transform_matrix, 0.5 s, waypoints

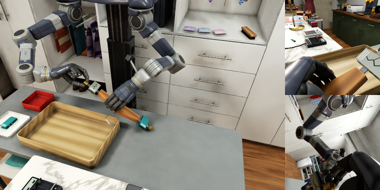R 481 77 217, -1 82 -58, -69 41 60, 11, tips 16 33 124, 24 60 125, 6 59 125, -10 43 56, -22 42 51. L 484 200 143, 2 -63 -77, -98 15 -14, 40, tips 15 -19 124, 21 -73 125, 4 -75 125, -12 -74 122, -27 -70 109. Base. Camera 1142 561 743, -75 -24 -61, -31 95 0
right matrix: -0.728 -0.685 -0.012 0.481 -0.402 0.412 0.818 0.077 -0.555 0.601 -0.575 0.217; gripper: 0.011; thumb: 0.016 0.033 0.124; index: 0.024 0.060 0.125; middle: 0.006 0.059 0.125; ring: -0.010 0.043 0.056; little: -0.022 0.042 0.051
left matrix: -0.204 -0.979 0.019 0.484 -0.760 0.146 -0.634 0.200 0.617 -0.144 -0.773 0.143; gripper: 0.040; thumb: 0.015 -0.019 0.124; index: 0.021 -0.073 0.125; middle: 0.004 -0.075 0.125; ring: -0.012 -0.074 0.122; little: -0.027 -0.070 0.109
base: 0.000 0.000 0.000

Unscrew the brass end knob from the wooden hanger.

right matrix: 0.108 -0.994 -0.018 0.480 -0.572 -0.077 0.817 0.079 -0.813 -0.078 -0.577 0.218; gripper: 0.000; thumb: 0.015 0.047 0.119; index: 0.022 0.052 0.123; middle: 0.006 0.051 0.122
left matrix: -0.203 -0.979 0.019 0.484 -0.759 0.146 -0.634 0.200 0.618 -0.143 -0.773 0.143; gripper: 0.025; thumb: 0.019 -0.058 0.110; index: 0.020 -0.053 0.120; middle: 0.004 -0.062 0.121; ring: -0.012 -0.068 0.120; little: -0.028 -0.068 0.109
